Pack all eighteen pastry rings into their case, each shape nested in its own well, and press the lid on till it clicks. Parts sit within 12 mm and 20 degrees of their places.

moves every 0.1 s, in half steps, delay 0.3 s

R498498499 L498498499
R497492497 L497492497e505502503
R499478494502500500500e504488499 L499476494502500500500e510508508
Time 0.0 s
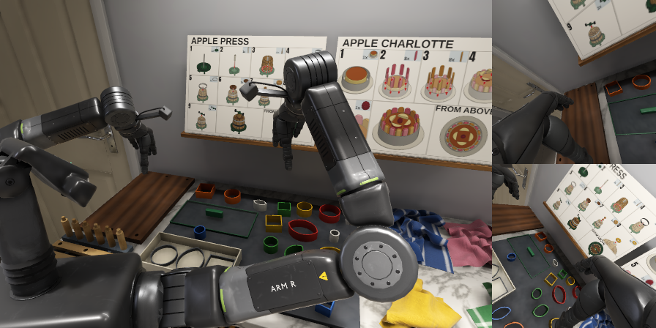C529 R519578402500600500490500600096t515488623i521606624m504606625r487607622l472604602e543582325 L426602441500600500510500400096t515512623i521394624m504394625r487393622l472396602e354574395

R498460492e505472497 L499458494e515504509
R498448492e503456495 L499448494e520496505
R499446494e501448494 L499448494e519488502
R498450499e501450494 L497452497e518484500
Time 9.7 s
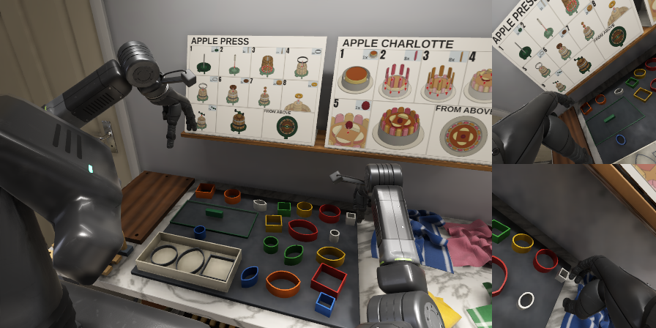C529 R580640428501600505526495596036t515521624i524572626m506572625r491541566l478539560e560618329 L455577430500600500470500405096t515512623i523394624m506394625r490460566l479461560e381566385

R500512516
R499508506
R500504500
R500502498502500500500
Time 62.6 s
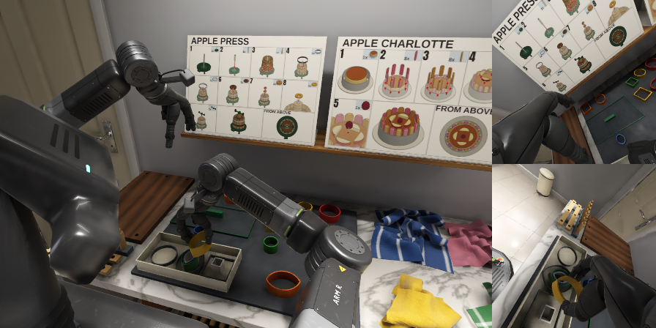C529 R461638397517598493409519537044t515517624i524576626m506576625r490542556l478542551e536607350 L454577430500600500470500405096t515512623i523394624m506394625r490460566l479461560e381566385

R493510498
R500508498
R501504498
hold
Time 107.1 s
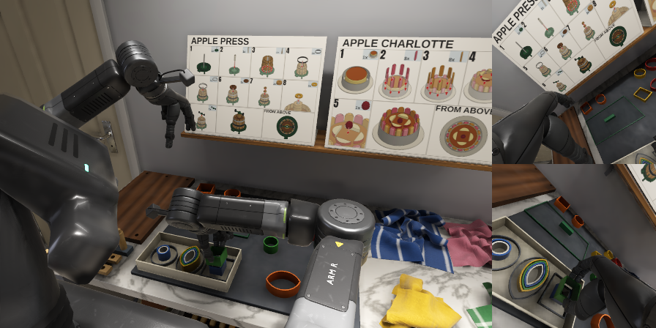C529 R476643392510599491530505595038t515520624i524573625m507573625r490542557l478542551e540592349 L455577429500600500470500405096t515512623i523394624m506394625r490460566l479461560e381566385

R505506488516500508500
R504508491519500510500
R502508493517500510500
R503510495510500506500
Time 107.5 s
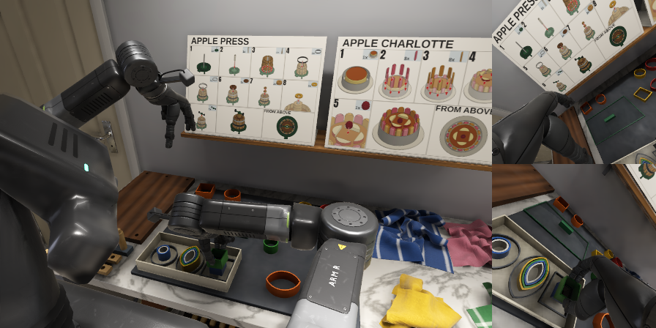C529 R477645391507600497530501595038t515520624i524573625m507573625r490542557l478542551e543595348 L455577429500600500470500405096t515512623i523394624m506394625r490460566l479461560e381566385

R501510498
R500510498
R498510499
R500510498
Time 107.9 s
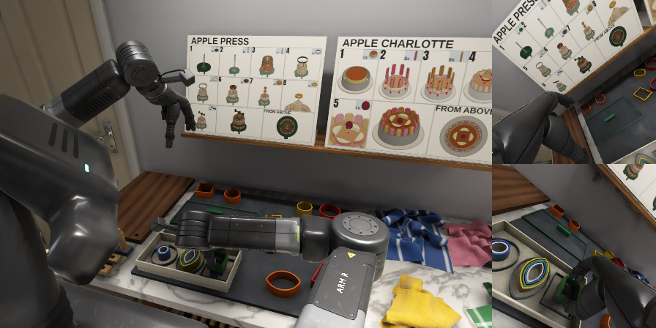C529 R477647390502600506531494595038t515520624i524573625m507573625r490542557l478542551e546597346 L455577429500600500470500405096t515512623i523394624m506394625r490460566l479461560e381566385

R500510498
R502510500
R501506498
hold
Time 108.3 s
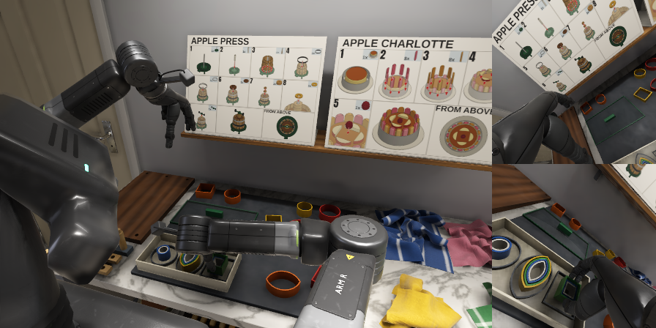C529 R477650390502600506531494595038t515520624i524573625m507573625r490542557l478542551e546599346 L455577430500600500470500405096t515512623i523394624m506394625r490460566l479461560e381566385

hold
Rt502516497i499491498r500501499
R500500498t501508499i500496499m500496499
Rt500499500i500501500m500500501r500499500
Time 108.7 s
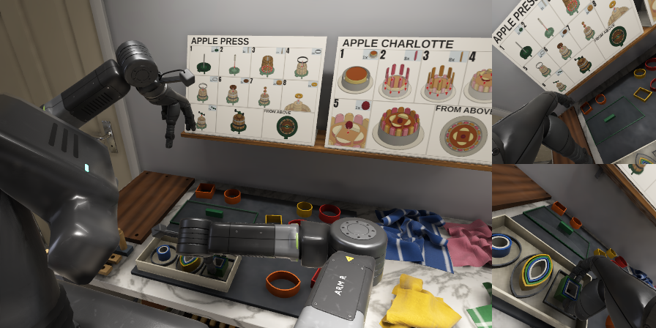C529 R477651390502600506531494595039t515520624i524573625m507573625r490543556l478542551e546600346 L455577429500600500470500405096t515512623i523394624m506394625r490460566l479461560e381566385

R500502498m500501500r500499501
Rt500499500i500502500m500502500
Rt500498500i500502500m500502499
R501496498t500497500i500503500m500503500
R501484498t500493500i500507500m500506500r500499504l500500502e502486501
R502472500t500495500i500506500l501498505
R502462501m500504500l500499503
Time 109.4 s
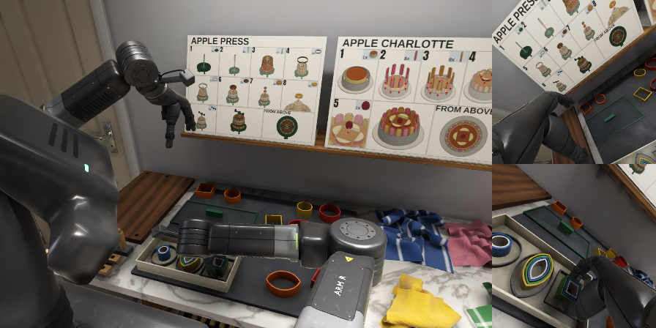C529 R477652390502600506531494595043t515518624i524575625m507576625r490542557l478542551e546600346 L455577429500600500470500405096t515512623i523394624m506394625r490460566l479461560e381566385

R507456504r500498503l501498505
R521458518500496502500r500498503
R536468537499494502500r500499503
R555476555498490500500l500500502e536482477
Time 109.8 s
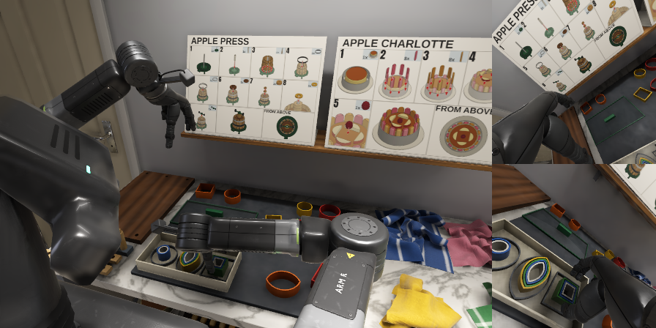C529 R477646391502600506531494595055t515512624i524582625m507582625r490541561l478540555e546595346 L455577429500600500470500405096t515512623i523394624m506394625r490460566l479461560e381566385

R565484564498488500500r500500502e540486472
R568490568498488500500r500501502e533494475
R569492570498488500500e526498479
R569496570498488500500e519502485
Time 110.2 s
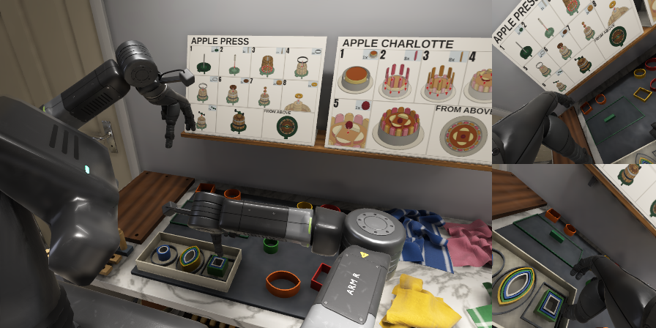C529 R484640398501600505526495596055t515512624i524582625m507582625r490539564l479539559e551593343 L455577429500600500470500405096t515512623i523394624m506394625r490460566l479461560e381566385

R569498572498488500500e514502488
R569504570498488500500e507506494
R566506568498490500500e498506500
R560510559500490500500
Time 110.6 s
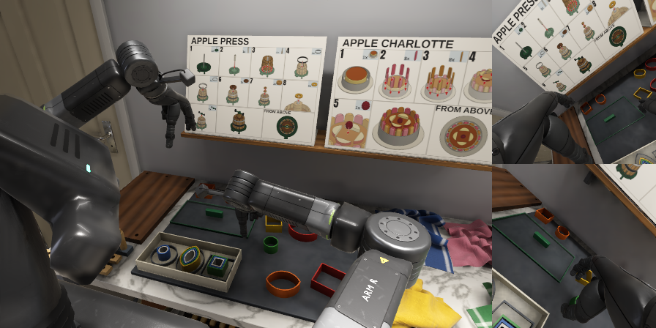C529 R500639415501600502516498599055t515512624i524582625m507582625r490540566l479539560e558592338 L455577429500600500470500405096t515512623i523394624m506394625r490460566l479461560e381566385

R549512550500492500500
R533518533500494500500
R517518520
R508516508
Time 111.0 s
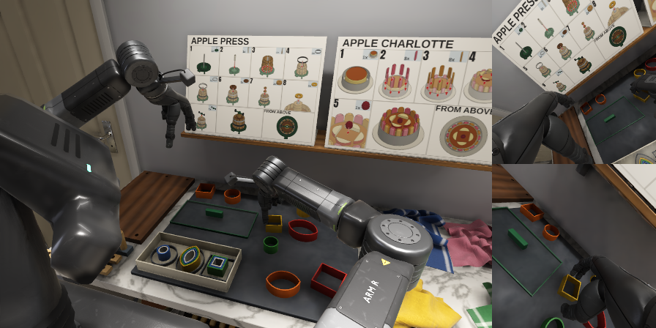C529 R514641429500600501508499600055t515512624i524582625m507582625r490540566l479539560e557594339 L455577429500600500470500405096t515512623i523394624m506394625r490460566l479461560e381566385

R502512501
R500506498
R500502498500500500500
hold
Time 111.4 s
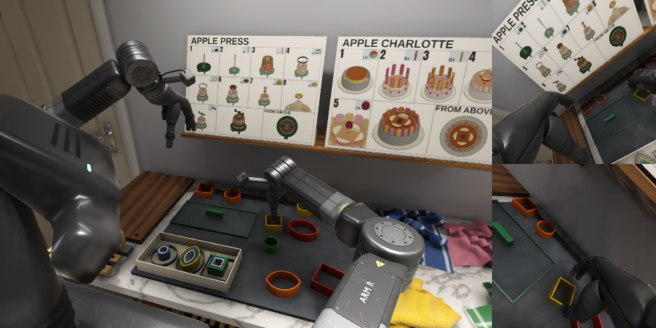C529 R518645433500600500507500600055t515512624i524582625m507582625r490540566l479539560e556595340 L455577429500600500470500405096t515512623i523394624m506394625r490460566l479461560e381566385

hold
hold
hold
hold
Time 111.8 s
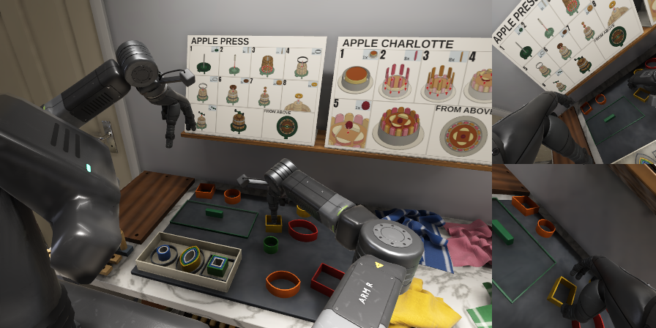C529 R518646433500600500506500600055t515512624i524582625m507582625r490540566l479539560e555596340 L455577429500600500470500405096t515512623i523394624m506394625r490460566l479461560e381566385

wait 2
R499508496500498500500
R499520496
R501526496
R500522498
R500514498
R500506498
hold
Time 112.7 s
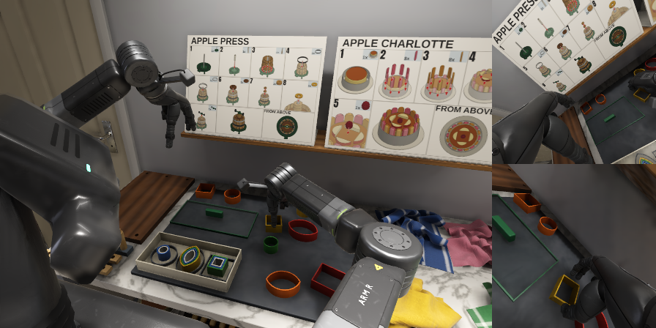C529 R518649433500600500506500600055t515512624i524582625m507582625r490540566l479539560e555598339 L455577429500600500470500405096t515512623i523394624m506394625r490460566l479461560e381566385

hold
hold
Rt500505500i500495500m500495500
R500500498
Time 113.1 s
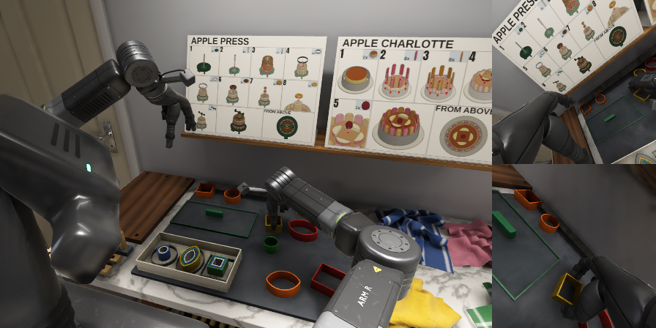C529 R518652433500600500506500600055t515512624i524582625m507582625r490540566l479539560e555599339 L455577429500600500470500405096t515512623i523394624m506394625r490460566l479461560e381566385

Rt500505500i500495500m500495500
R500500498t500499500i500499500m500499500
Rt500506499i499497499m500497499r500500499l500500499
R500496498t501514498i499494499m499494498r500500497l501500497
R500482498t501519497i499492499m499492498
R500464498r500500497l501501497
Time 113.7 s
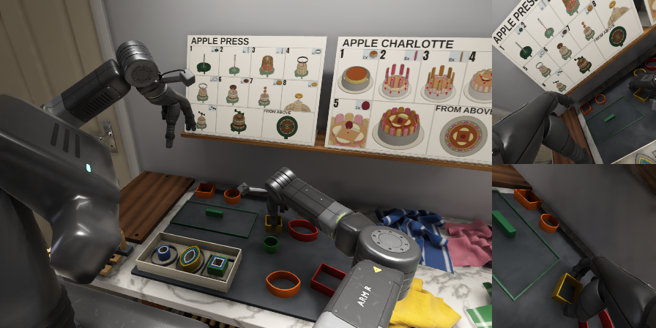C529 R518652433500600500506500600049t515514624i524578625m507578625r490540566l479539560e555600339 L455577429500600500470500405096t515512623i523394624m506394625r490460566l479461560e381566385

R499448494i500491499m500491498r500500497l501500497e502470501
R493440489500502500500l500500498
R480446476499504502500r500500497l500500498
R464458462497506503500
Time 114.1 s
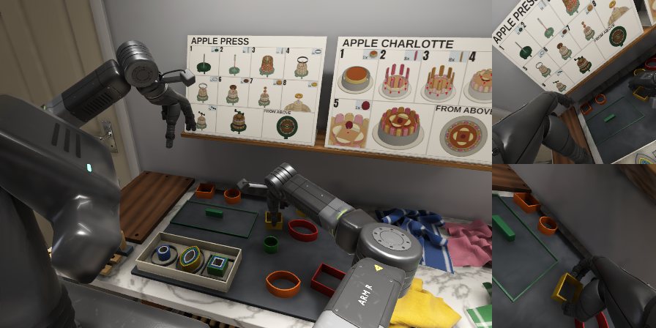C529 R518646433500600500506500600046t515516624i524577625m506577625r491540562l479540556e556596339 L455577430500600500470500405096t515512623i523394624m506394625r490460566l479461560e381566385

R449472444497508503500r499500497l500501498
R440484432497510505500
R435490427495512505500e503488497
R435494427495512505500r500501499l500501498e497488503
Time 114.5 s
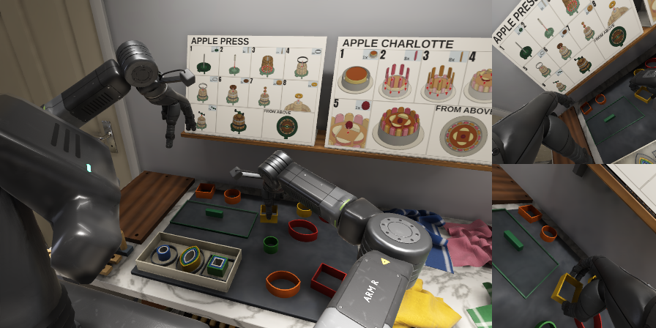C529 R512638427499600499509501600046t515516624i524577625m506577625r491540559l479540554e557592339 L455577429500600500470500405096t515512623i523394624m506394625r490460566l479461560e381566385

R432498426495512505500e493494506
R432500426496512507500e490500509
R433502428494512508500r500502499e483502514
R435506429493512506500e480504517
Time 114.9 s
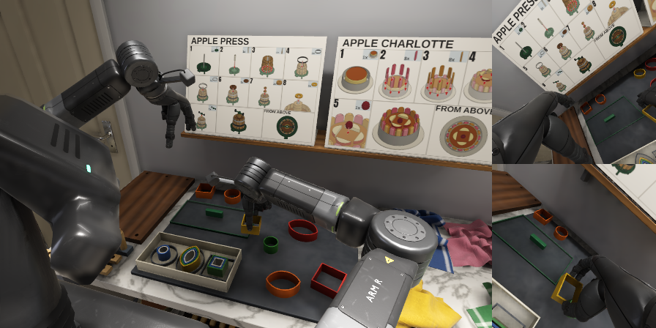C529 R496636410494600497519504598046t515516624i524577625m506577625r490541557l478541551e558590338 L455577429500600500470500405096t515512623i523394624m506394625r490460566l479461560e381566385

R443508438495510505500e476506518
R455510449497508505500e482506513
R469512464
R482514478498502500500
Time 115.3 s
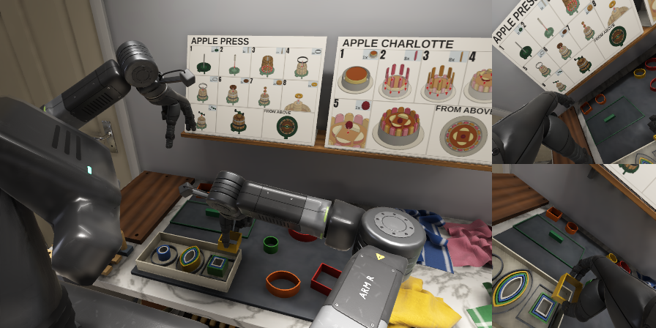C529 R483638396489599494527508596046t515516624i524577625m506577625r490542556l478541551e554591341 L455577429500600500470500405096t515512623i523394624m506394625r490460566l479461560e381566385

R493512489
R499508496
hold
hold
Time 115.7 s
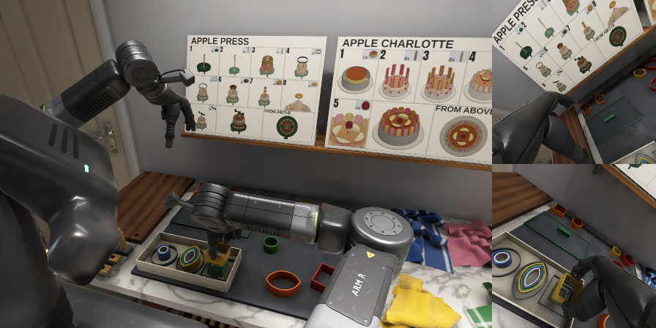C529 R478641391488599494529510595046t515516624i524577625m506577625r490542556l478541551e552592343 L455577429500600500470500405096t515512623i523394624m506394625r490460566l479461560e381566385

hold
R500500498
hold
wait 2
R501500498
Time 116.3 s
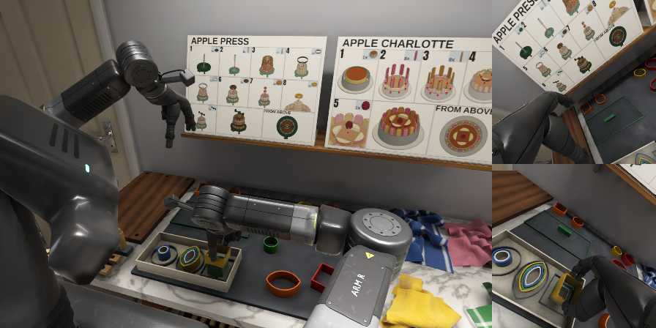C529 R478641391488599493529510595046t515516624i524577625m506577625r490542556l478541551e552593343 L455577429500600500470500405096t515512623i523394624m506394625r490460566l479461560e381566385

R502504500500502502500
R504508499
R502510500
R500506498
R495502495
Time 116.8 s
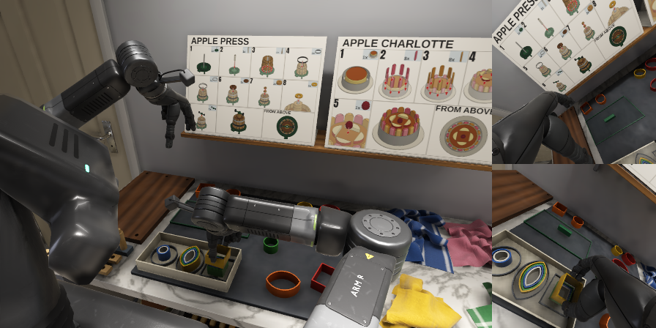C529 R478643391487599494530510595046t515516624i524577625m506577625r490542556l478541551e552594342 L455577429500600500470500405096t515512623i523394624m506394625r490460566l479461560e381566385

R492502494503500497500
R492504494506500492500
R492506494509500485500
R495508495508500484500
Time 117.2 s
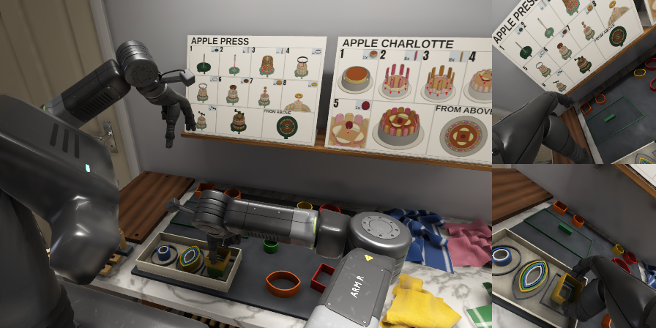C529 R478644391488599494530509595046t515516624i524577625m506577625r490542556l478541551e551594343 L455577429500600500470500405096t515512623i523394624m506394625r490460566l479461560e381566385

R497508497507500486500
R500508498504500493500
R500510498
R501512498
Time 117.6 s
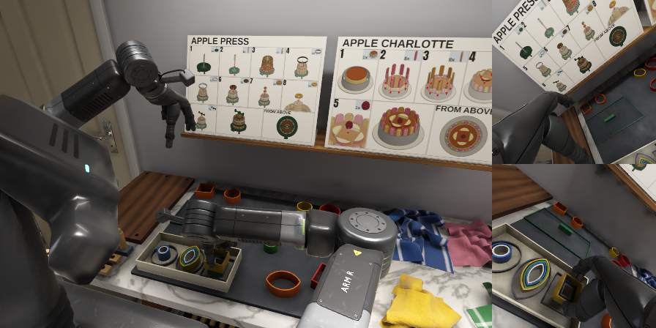C529 R477646390497600499530502595046t515516624i524577625m506577625r490542556l478541551e548594345 L455577429500600500470500405096t515512623i523394624m506394625r490460566l479461560e381566385

R501510498
R501508498
R501510498
R501510498
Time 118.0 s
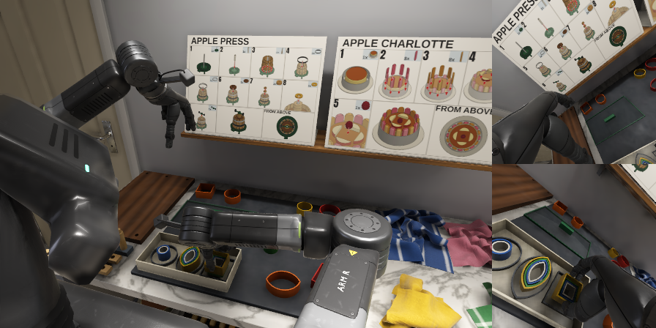C529 R477649391499600501530500595046t515516624i524577625m506577625r490542556l478541551e547595346 L455577429500600500470500405096t515512623i523394624m506394625r490460566l479461560e381566385

R501506498
hold
hold
R500498498t502516498i499492499m500493499
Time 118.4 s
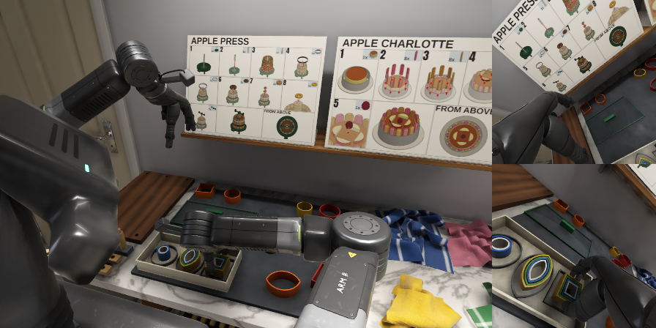C529 R477651390499600500530500595046t515516624i524577625m506577625r490542556l478541551e547596346 L455577429500600500470500405096t515512623i523394624m506394625r490460566l479461560e381566385

R500500498t501507500i499496500m500497500
Rt500499500i500501500m499500500
R501502498m500501500
Rt500499500i500502500m500502500
R501496498t500498500i500502500m500502500
R500484498t500496500i500504500m500504500
R501472498t500494500i500506500m500506500r500500503l500500503
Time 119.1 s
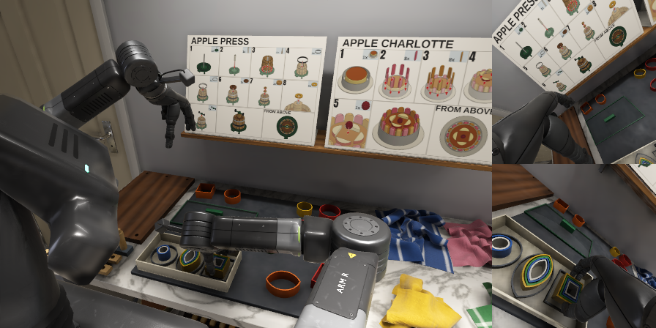C529 R477652390499600501530500595050t515514624i524579625m506579625r490542556l478541551e547597346 L455577429500600500470500405096t515512623i523394624m506394625r490460566l479461560e381566385

R503462497r500499504l500499503e504474499
R509458494500498500500r500500505l501498506e509470496
R524460490500496500500r500499505l500499504
R545468483500494498500r500500503l500500503
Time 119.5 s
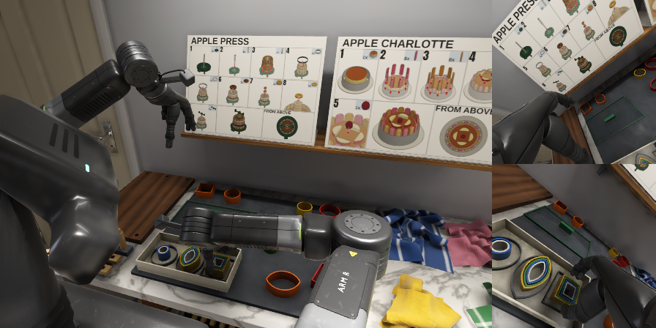C529 R477648390499600501530500595059t515509624i524584625m506584625r490542558l478541552e547596346 L455577429500600500470500405096t515512623i523394624m506394625r490460566l479461560e381566385

R566478476500492498500r500500502l500500502
R579486470500490500500r500500502
R585492469500490500500e580494425
R585496467500490500500l500500501e576494417
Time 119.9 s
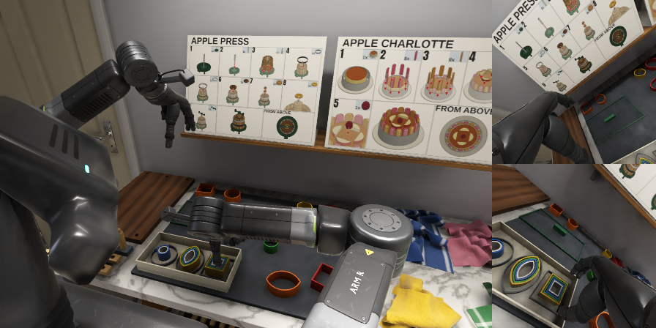C529 R486640387500600500526500596063t515508624i524585625m506585625r490542563l478540557e556590340 L454577430500600500470500405096t515512623i523394624m506394625r490460566l479461560e381566385

R585500467500490500500r500499501e567500413
R581504470500490498500e564506410
R574508474500490498500e548506418
R562512476500492500500l501499501
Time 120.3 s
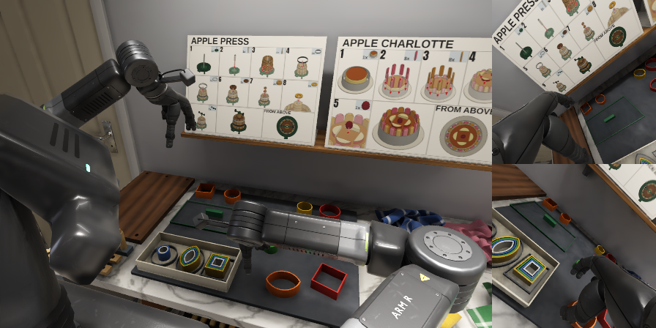C529 R504640381499600501519499598063t515508624i524585625m506585625r490541565l478540559e572590322 L455577429500600500470500405096t515512623i523394624m506394625r490460566l479461560e381566385

R543516483500494500500
R524518490
R509516496
R501512498
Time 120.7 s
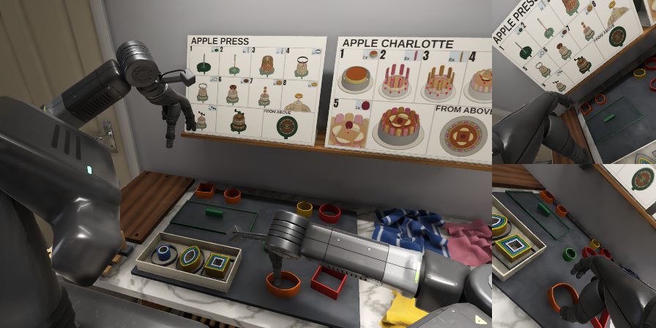C529 R517642376500600501513499599063t515508624i524585625m506585625r490540566l479539560e579591309 L455577429500600500470500405096t515512623i523394624m506394625r490460566l479461560e381566385

R500506498
R500502498
hold
hold
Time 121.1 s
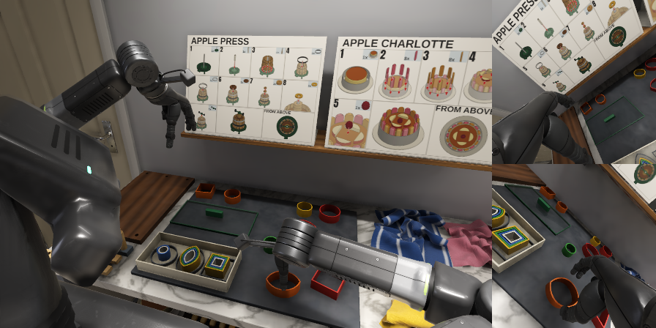C529 R519646376500600501512499599063t515508624i524585625m506585625r490540566l479539560e581593305 L455577429500600500470500405096t515512623i523394624m506394625r490460566l479461560e381566385

hold
R500510498
R498522499498500500500
R498526499
R498522500
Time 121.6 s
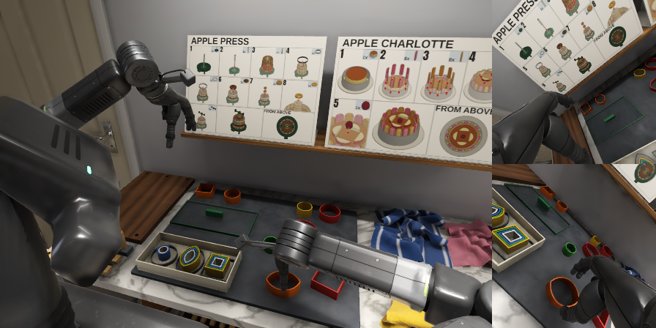C529 R519646376500600501513499599063t515508624i524585625m506585625r490540566l479539560e581593305 L455577429500600500470500405096t515512623i523394624m506394625r490460566l479461560e381566385

R500514498
R500506498
hold
hold
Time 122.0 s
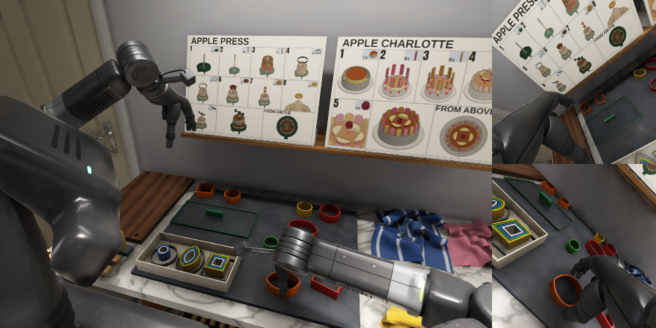C529 R519651376500600499513501599063t515508624i524585625m506585625r490540566l479539560e581596305 L455577429500600500470500405096t515512623i523394624m506394625r490460566l479461560e381566385

hold
R498498499t500505500i500495500m500495500
R498500499
Rt500505500i500495500m500495500
R500500498t500499500i500495500m500499500
Rt501506500i500497500m500498500l500500499
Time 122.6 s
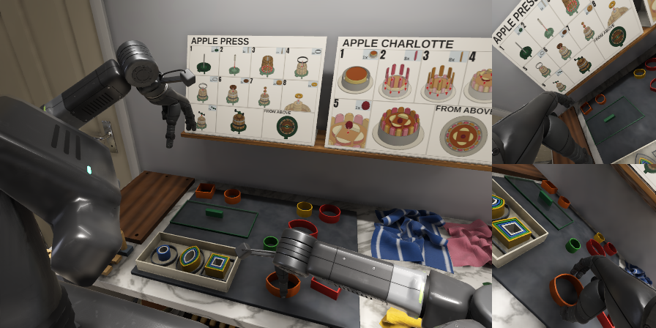C529 R519652376500600500513500599058t515510624i524583625m506583625r490540566l479539560e581596305 L455577429500600500470500405096t515512623i523394624m506394625r490460566l479461560e381566385

R500496498t501513499i499495500m500495499r500500497l500500498
R500482498t501520498i499493499m500492498l501500497
R498466499t501518498r500500497
R496450499t501518498i499490499m500490498r500500497l501501497e500472502
R492442500500496498500e501466504
